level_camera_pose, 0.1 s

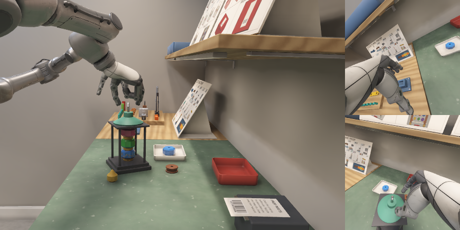R -138 128 928, -5 90 42, 99 -1 12, 28, tips 14 20 134, 16 81 135, 7 47 80, -11 43 71. L -269 144 1322, 0 100 0, -92 0 -39, 104, tips 9 10 133, 25 -112 135, 6 -113 135, -11 -113 131. Base. Camera 360, 1 18 98, 100 -3 0
R465532482495590542599499512028t500500500i500500500m500500500r500500500 L433536581500600500408500461104t500500500i500500500m500500500r500500500 B500500500

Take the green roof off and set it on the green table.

R465535484495591542599500512028i500499500m500499500r500500501
